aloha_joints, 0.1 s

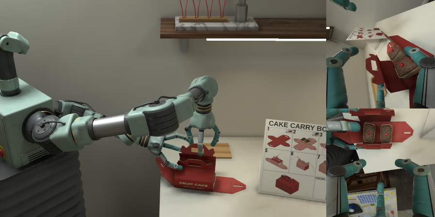R joints 122 57 -125 83 -104 102 -107, 514 -446 249, 0 0 -100, 9 -100 1, 76, tips 0 -46 146, 40 23 147, -39 23 147. L joints 58 -9 -84 75 9 -36 130, 547 -327 142, 56 -79 -27, -78 -39 -48, 113, tips 0 66 147, 55 -32 146, -55 -32 146. Torso joints 438. Base. Camera -477 -1259 1102, 61 63 -48, 71 -70 0
[1.017, -0.151, -1.471, 1.306, 0.158, -0.634, 2.268, 0.80, 0.000, 0.066, 0.147, 0.055, -0.032, 0.146, -0.055, -0.032, 0.146, 2.130, 0.989, -2.190, 1.442, -1.820, 1.776, -1.870, 0.53, 0.000, -0.046, 0.146, 0.040, 0.023, 0.147, -0.039, 0.023, 0.147, 0.438, 0.000, 0.000, 0.000]

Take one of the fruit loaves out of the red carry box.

[1.021, -0.150, -1.478, 1.310, 0.173, -0.646, 2.265, 0.67, 0.000, 0.060, 0.147, 0.044, -0.026, 0.146, -0.044, -0.026, 0.146, 2.130, 0.989, -2.190, 1.442, -1.820, 1.776, -1.870, 0.53, 0.000, -0.046, 0.146, 0.040, 0.023, 0.147, -0.040, 0.023, 0.147, 0.438, 0.000, 0.000, 0.000]
